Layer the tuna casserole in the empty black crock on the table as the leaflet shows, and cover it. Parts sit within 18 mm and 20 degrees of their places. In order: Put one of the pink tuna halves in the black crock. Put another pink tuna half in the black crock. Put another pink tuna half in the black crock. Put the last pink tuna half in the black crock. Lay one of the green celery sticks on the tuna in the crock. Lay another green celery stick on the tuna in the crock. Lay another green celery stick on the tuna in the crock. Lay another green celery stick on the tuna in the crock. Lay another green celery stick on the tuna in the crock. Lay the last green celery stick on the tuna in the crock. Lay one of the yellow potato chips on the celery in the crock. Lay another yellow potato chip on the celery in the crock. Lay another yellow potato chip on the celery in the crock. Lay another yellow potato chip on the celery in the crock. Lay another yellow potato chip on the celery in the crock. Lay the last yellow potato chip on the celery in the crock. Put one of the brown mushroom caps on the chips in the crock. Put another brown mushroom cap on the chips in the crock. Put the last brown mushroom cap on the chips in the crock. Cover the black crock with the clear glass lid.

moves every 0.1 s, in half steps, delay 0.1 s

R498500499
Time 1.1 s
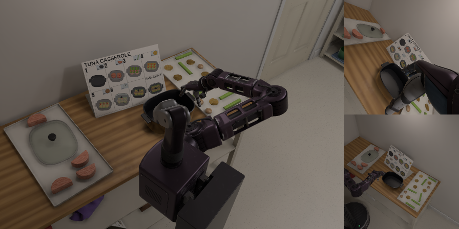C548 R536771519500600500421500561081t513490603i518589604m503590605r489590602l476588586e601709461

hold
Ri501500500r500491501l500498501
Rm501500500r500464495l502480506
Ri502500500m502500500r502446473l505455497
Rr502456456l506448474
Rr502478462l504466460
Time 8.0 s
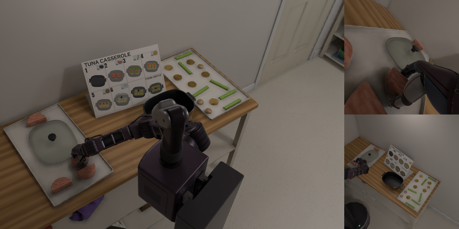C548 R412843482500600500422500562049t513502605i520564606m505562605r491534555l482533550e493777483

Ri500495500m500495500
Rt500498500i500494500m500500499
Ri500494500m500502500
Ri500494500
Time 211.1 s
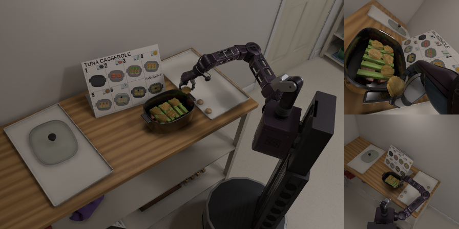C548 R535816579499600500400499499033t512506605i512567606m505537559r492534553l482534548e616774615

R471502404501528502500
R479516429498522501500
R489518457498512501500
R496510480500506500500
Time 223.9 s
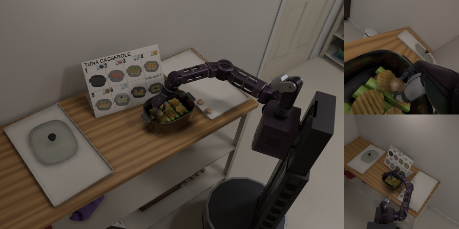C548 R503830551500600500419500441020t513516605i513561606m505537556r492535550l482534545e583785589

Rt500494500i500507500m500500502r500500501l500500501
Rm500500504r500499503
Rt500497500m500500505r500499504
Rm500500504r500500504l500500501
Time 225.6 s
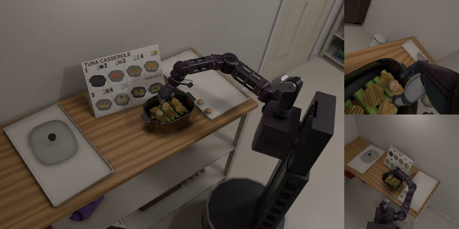C548 R518815556494600504438500422033t513508605i513570606m505537562r492534556l482533550e592779598

R605506529507452508500
R607508529507450508500e575518563
R607510529505450511500e577518556
R607512530505448511500
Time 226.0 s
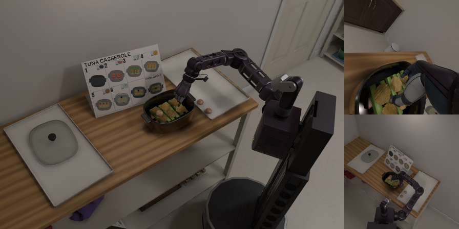C548 R536817562485599506464500407033t513508605i513570606m505537562r492534556l482533550e607782612

R607516530503448510500
R605516531501450510500
R605518531501452510500
R601524530501456510500
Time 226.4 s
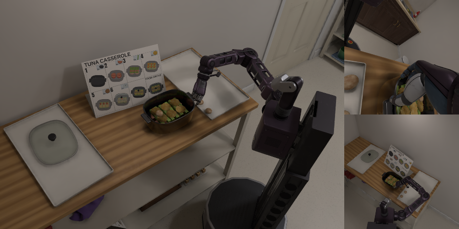C548 R557820569475597501498500400033t513508605i513570606m505537562r492534556l482533550e623788620

R591530525500460508500
R563538516499468504500e556518512
R536542510499478502500
R516532504498488501500
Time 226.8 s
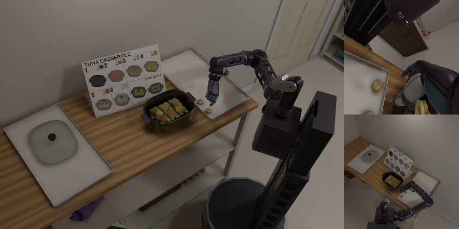C548 R571828573471595494521500402033t513508605i513570606m505537562r492534556l482533550e635792623

hold
hold
hold
R499532498502500499500
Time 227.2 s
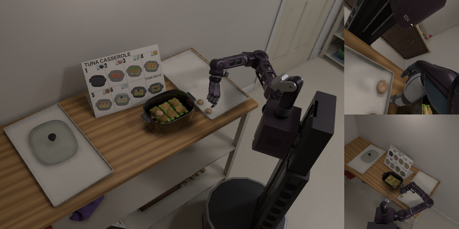C548 R571828573471595493522500402033t513508605i513570606m505537562r492534556l482533550e636793623

R499564498
R499568498
R499552498
R499536498
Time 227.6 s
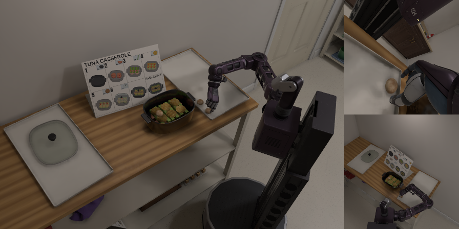C548 R571841573471596494522500402033t513508605i513570606m505537562r492534556l482533550e636797623

R501526498
hold
R501504498
hold
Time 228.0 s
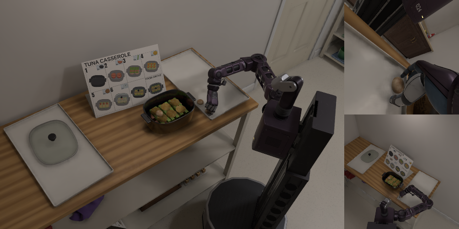C548 R571844573471596494522500402032t513509605i513570606m505537562r492534556l482533550e636799623

Rt500505500i500496500
hold
Ri500496500
Rt500504500i500495500
Rt500504500i500495500
Rt500504500i500494500
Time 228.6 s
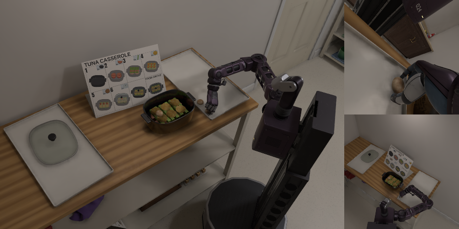C548 R571844573471596494522500402024t513514605i513564606m505537562r492534556l482533550e636799623

Rt500504500i500494500
Rt500504500i500494500
Rt500503499i500496499
Rt501507498i501493498m500500498r500500498l500500498
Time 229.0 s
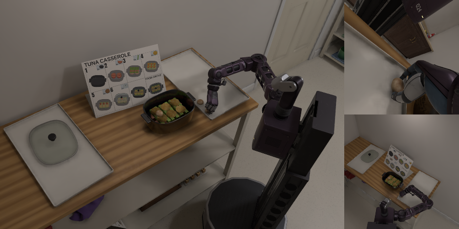C548 R571844573471596494522500402020t513516605i512560606m505537562r492534556l482533550e636799623

Rm500500497
Rt500508499i501493499r500500497
Rm500500497l500500498
Rm500500497r500500498
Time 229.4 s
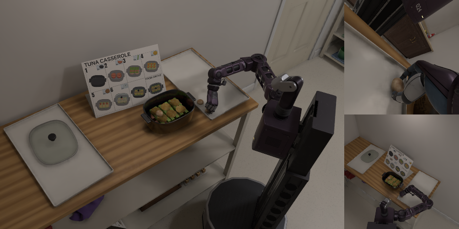C548 R571844573471596494522500402019t513517604i513560606m505537559r492533553l482533548e636799623

Rr500500498l500500498
hold
hold
Rm500500499r500501499l500501499
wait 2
R499492498
R499480498r499501499
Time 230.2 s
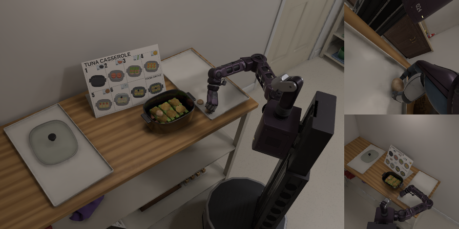C548 R571844573471596494522500402018t513517604i513560606m505537556r492534550l482534545e636799623

R499466498
R499452498500504500500e505478503
R497428497500512500500e509470502
R494406493500522500500e506464500
